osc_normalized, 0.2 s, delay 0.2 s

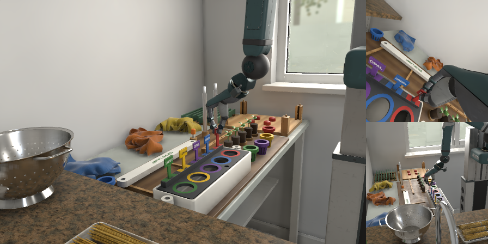R 13 -463 154, -1 -5 -100, -12 -99 5, 0, tips 15 39 124, 22 52 126, 4 54 125. Base. Camera 821 -24 427, -79 -56 -26, -57 82 -4

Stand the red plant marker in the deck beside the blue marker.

[0.002, 0.000, -0.002, 0.000, 0.000, 0.000, 1.00, 0.000, 0.000, 0.000, 0.000, 0.000, 0.000, 0.000, 0.000, 0.000, 0.000, 0.000, 0.000]
